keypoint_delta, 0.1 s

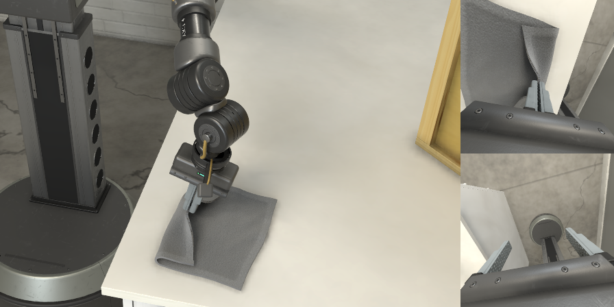R -522 794 1256, 0 100 0, -98 0 20, 110. L -33 1005 1040, -24 97 8, -92 -26 28, 2. Camera 1986, 3 64 76, 100 -4 0

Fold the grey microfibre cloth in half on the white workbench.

R500500500 L515499503521507481513501483
